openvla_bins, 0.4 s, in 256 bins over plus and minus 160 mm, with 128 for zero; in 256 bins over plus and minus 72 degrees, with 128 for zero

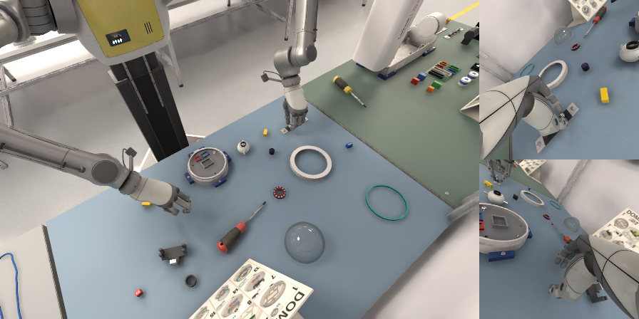R -191 140 732, 17 58 79, 95 10 -28, 44, tips 14 21 134, 25 81 135, 7 81 135, -11 44 71. L 194 -135 928, 4 58 81, -35 -75 56, 7, tips 16 -34 134, 17 -67 135, 7 -47 80, -11 -43 71. Base. Camera 705, -4 -59 -81

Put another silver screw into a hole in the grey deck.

128 128 128 128 128 128 109 128 128 128 128 128 128 128 128 128 128 128 128 128 128 128 128 128 128 9 129 125 128 128 131 128 128 128 128 128 128 128 128 128 128
